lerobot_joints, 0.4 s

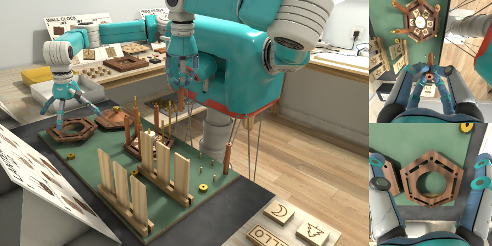R joints 79 46 -66 83 86 -93 97, 531 -200 85, -1 0 -100, 72 -70 0, 126, tips 0 -94 109, 94 0 110, 0 94 110, -94 0 110. L joints 109 55 -70 120 -63 92 -39, 330 122 253, 0 0 -100, -64 -77 0, 10, tips 0 10 124, 13 0 123, 0 -14 124, -11 0 124. Torso joints 379. Base. Camera 836 662 524, -61 -63 -48, -73 68 2
{"right_j1.pos": 78.9, "right_j2.pos": 45.7, "right_j3.pos": -65.6, "right_j4.pos": 83.1, "right_j5.pos": 86.4, "right_j6.pos": -92.7, "right_j7.pos": 96.9, "right_grip.pos": 100, "right_thumb_x.pos": 0.0, "right_thumb_y.pos": -93.6, "right_thumb_z.pos": 108.7, "right_index_x.pos": 94.0, "right_index_y.pos": 0.0, "right_index_z.pos": 109.7, "right_middle_x.pos": 0.0, "right_middle_y.pos": 94.0, "right_middle_z.pos": 109.7, "right_ring_x.pos": -94.0, "right_ring_y.pos": 0.0, "right_ring_z.pos": 109.7, "left_j1.pos": 109.0, "left_j2.pos": 55.0, "left_j3.pos": -69.8, "left_j4.pos": 120.0, "left_j5.pos": -62.5, "left_j6.pos": 91.5, "left_j7.pos": -39.5, "left_grip.pos": 8, "left_thumb_x.pos": 0.0, "left_thumb_y.pos": 10.4, "left_thumb_z.pos": 123.8, "left_index_x.pos": 13.1, "left_index_y.pos": 0.0, "left_index_z.pos": 123.4, "left_middle_x.pos": 0.0, "left_middle_y.pos": -13.5, "left_middle_z.pos": 124.4, "left_ring_x.pos": -11.5, "left_ring_y.pos": 0.0, "left_ring_z.pos": 123.6, "t1.pos": 379.4, "forward.pos": 0.0, "left.pos": 0.0, "turn_left.pos": 0.0}

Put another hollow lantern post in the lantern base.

{"right_j1.pos": 78.9, "right_j2.pos": 45.6, "right_j3.pos": -65.6, "right_j4.pos": 83.0, "right_j5.pos": 86.3, "right_j6.pos": -92.7, "right_j7.pos": 96.9, "right_grip.pos": 100, "right_thumb_x.pos": 0.0, "right_thumb_y.pos": -93.7, "right_thumb_z.pos": 108.9, "right_index_x.pos": 94.4, "right_index_y.pos": 0.0, "right_index_z.pos": 109.4, "right_middle_x.pos": 0.0, "right_middle_y.pos": 94.4, "right_middle_z.pos": 109.4, "right_ring_x.pos": -94.4, "right_ring_y.pos": 0.0, "right_ring_z.pos": 109.4, "left_j1.pos": 110.8, "left_j2.pos": 43.4, "left_j3.pos": -65.6, "left_j4.pos": 112.5, "left_j5.pos": -62.6, "left_j6.pos": 95.0, "left_j7.pos": -66.8, "left_grip.pos": 0, "left_thumb_x.pos": 0.0, "left_thumb_y.pos": 7.2, "left_thumb_z.pos": 122.5, "left_index_x.pos": 9.5, "left_index_y.pos": 0.0, "left_index_z.pos": 122.0, "left_middle_x.pos": 0.0, "left_middle_y.pos": -6.7, "left_middle_z.pos": 121.6, "left_ring_x.pos": -7.7, "left_ring_y.pos": 0.0, "left_ring_z.pos": 122.0, "t1.pos": 379.5, "forward.pos": 0.0, "left.pos": 0.0, "turn_left.pos": 0.0}
